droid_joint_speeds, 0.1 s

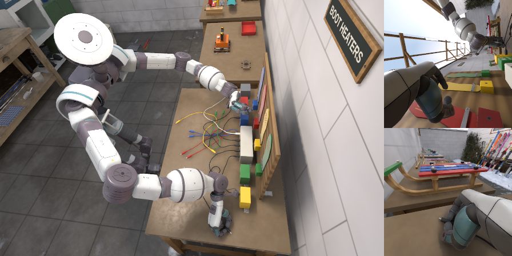R joints 116 50 -122 79 -125 84 -8, 807 -587 -1, 43 -26 -87, -51 -86 0, 1, tips 25 40 133, 27 69 136, 8 55 93. L joints 90 34 -72 79 17 31 -5, 911 -43 256, 80 -59 -6, 46 68 -57, 11, tips 24 -36 133, 26 -80 136, 9 -54 93. Torso joints 445. Base. Camera 802 -835 1127, -17 60 -78, 98 14 -11

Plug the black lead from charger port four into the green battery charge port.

[0.00, 0.00, 0.00, 0.00, 0.00, 0.00, 0.00, 1.00, 0.005, 0.046, -0.019, 0.014, -0.041, -0.023, 0.003, -0.006, -0.025, 0.00, 0.00, 0.00, 0.00, 0.00, 0.00, 0.00, 0.91, 0.000, 0.000, 0.000, 0.000, 0.000, 0.000, 0.000, 0.000, 0.000, 0.000, 0.000, 0.000, 0.00]
